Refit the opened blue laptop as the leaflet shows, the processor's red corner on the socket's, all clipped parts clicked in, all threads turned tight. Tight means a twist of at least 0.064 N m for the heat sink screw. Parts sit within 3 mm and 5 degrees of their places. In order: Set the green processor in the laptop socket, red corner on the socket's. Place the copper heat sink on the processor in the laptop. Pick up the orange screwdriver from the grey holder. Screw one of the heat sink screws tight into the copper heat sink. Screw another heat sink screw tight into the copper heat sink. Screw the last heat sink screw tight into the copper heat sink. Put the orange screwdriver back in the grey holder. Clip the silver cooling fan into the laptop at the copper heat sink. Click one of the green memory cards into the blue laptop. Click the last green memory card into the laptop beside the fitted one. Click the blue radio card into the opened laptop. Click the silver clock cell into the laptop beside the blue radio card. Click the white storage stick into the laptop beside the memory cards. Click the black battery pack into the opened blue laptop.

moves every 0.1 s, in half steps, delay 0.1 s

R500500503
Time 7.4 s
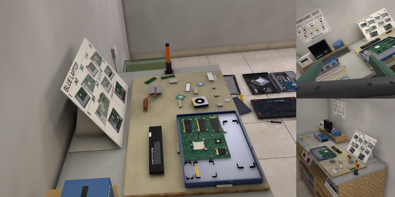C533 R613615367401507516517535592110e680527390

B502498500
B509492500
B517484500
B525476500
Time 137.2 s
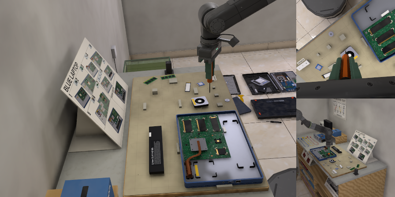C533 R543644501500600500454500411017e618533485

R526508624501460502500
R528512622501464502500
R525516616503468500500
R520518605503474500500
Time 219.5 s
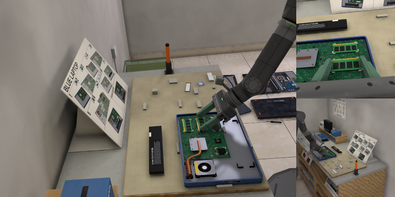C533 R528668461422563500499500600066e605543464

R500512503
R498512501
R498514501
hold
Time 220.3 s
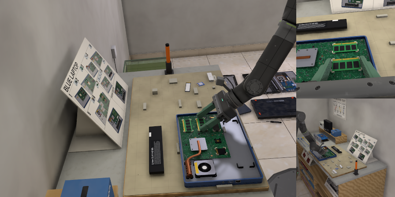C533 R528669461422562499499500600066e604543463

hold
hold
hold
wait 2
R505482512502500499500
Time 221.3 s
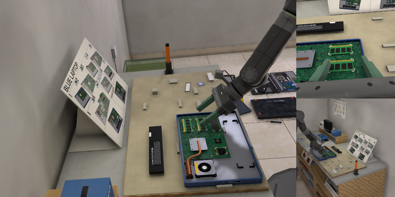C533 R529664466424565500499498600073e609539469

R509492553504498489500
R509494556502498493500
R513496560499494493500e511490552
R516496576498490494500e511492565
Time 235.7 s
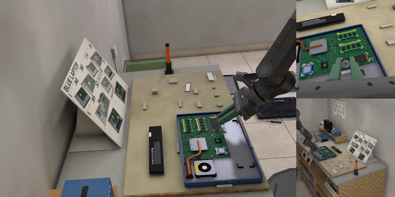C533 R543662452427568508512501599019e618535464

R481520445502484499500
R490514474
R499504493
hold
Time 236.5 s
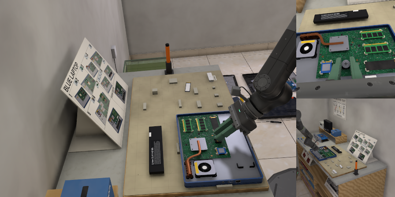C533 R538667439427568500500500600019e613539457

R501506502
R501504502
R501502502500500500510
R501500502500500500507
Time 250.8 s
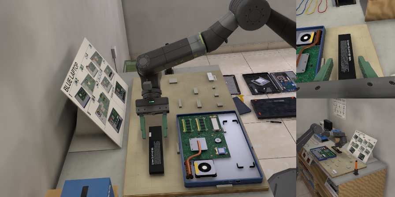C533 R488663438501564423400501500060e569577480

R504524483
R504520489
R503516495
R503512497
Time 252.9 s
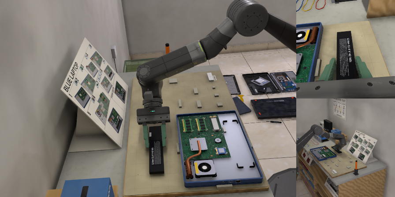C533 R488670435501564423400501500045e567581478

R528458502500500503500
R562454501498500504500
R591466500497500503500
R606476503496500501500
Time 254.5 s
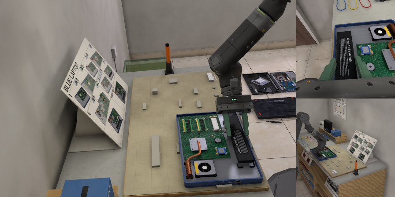C533 R555665435500564424400500500045e600543479

hold
R502504499
R502508496
R503508497
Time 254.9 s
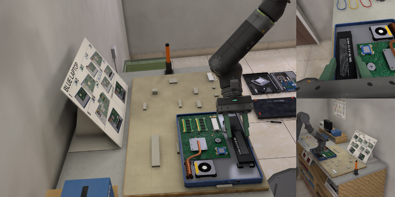C533 R556666435500565424400500500045e599544479

R503506500500500500510
R501504502500500500507
R501500502
hold
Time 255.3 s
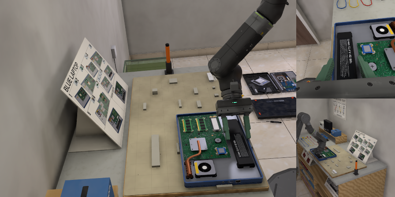C533 R555667435500565424400500500055e598545478

hold
R501496502
R501494502
R503494503
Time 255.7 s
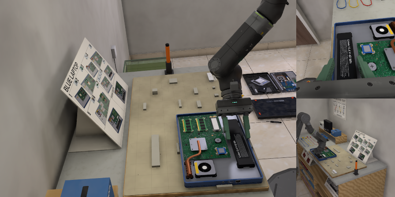C533 R555667435500565424400500500052e598545479

hold
hold
R503498500500500500468
hold
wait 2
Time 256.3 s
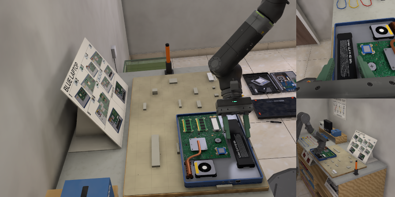C533 R556667435500565424400500500052e598545479

hold
hold
hold
R503506500
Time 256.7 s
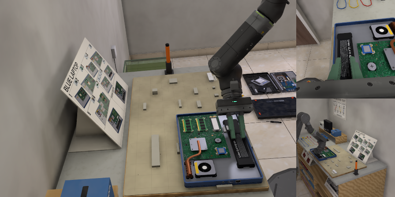C533 R556667435500565424400500500020e598545479

R502512499
R502514499
R502516499
hold
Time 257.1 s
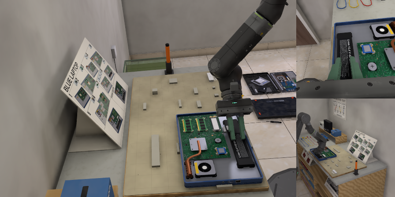C533 R556668435500564423400500500020e597545479

hold
R503502500
R503486503
R503464500
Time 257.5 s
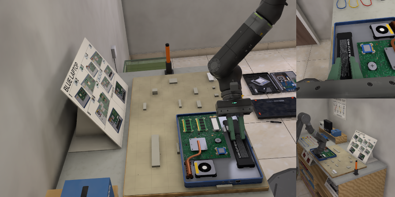C533 R555668435500564423400500500020e597546479

R504442502
R503418503499500508500
R501398504496500517540
R503388513496500520540
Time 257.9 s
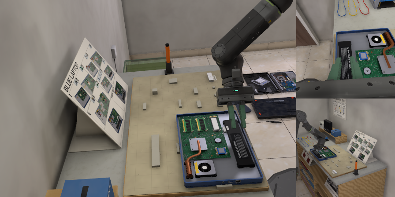C533 R555653435497564423400496500020e607539480

R503388521498500515540
R502402536498498504540
R501426550501498492540
R498474547502500485536
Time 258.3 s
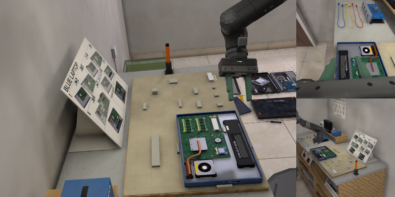C533 R556631441493563422401489499055e627529484

R501516534503500479500
R500522518502500485500
hold
hold
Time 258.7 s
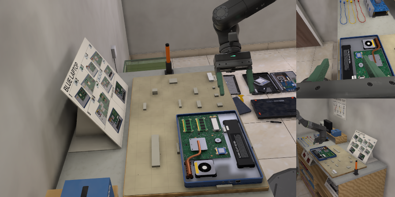C533 R555632448501564424400501500080e624530486

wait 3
R503500500
hold
R502502499
hold
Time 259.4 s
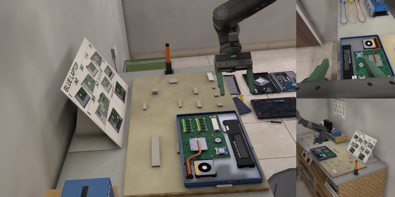C533 R556632447501564424400500500080e624530486

hold
hold
hold
hold
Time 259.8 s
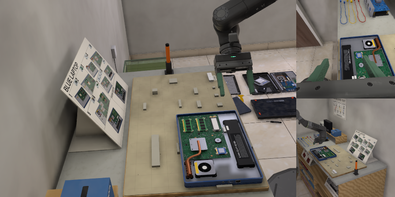C533 R555632447501564424400500500080e624530486

hold
hold
hold
hold
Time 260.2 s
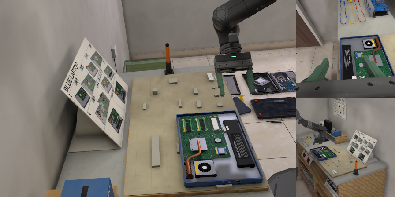C533 R555632447501564424400500500080e624530486

done
